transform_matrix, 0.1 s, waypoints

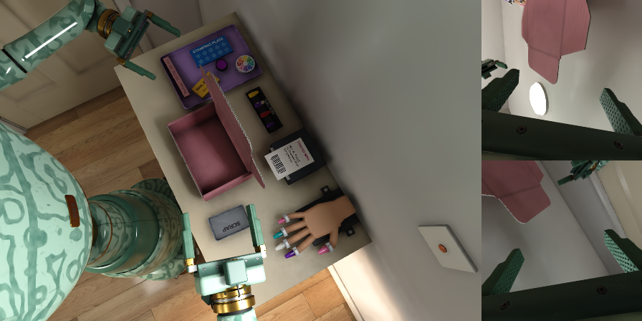R 393 -89 344, 13 99 -7, -93 14 35, 110. L 369 322 238, 69 -72 -9, 72 68 12, 110. Base. Camera 424 -121 897, 6 20 -98, 95 -31 0
right matrix: -0.352 -0.927 0.127 0.393 -0.022 0.144 0.989 -0.089 -0.936 0.345 -0.071 0.344; gripper: 0.110
left matrix: 0.023 0.722 0.691 0.369 0.151 0.681 -0.716 0.322 -0.988 0.121 -0.093 0.238; gripper: 0.110
base: 0.000 0.000 0.000

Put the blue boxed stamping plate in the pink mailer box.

right matrix: -0.351 -0.928 0.127 0.393 -0.021 0.143 0.989 -0.089 -0.936 0.345 -0.070 0.344
left matrix: 0.024 0.722 0.692 0.369 0.151 0.682 -0.716 0.321 -0.988 0.122 -0.093 0.238
base: 0.005 0.043 -0.054
